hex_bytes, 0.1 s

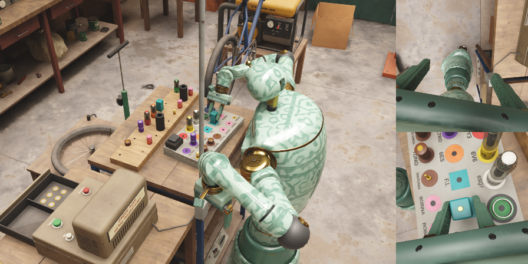R 74 1297 1699, -29 83 -47, -85 0 53, 38. L 42 1056 882, 0 100 1, -72 0 69, 110. Base. Camera 1390, 0 64 77, 100 0 0

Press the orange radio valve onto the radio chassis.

83E8027A4800800800996800800800800800800000800800800
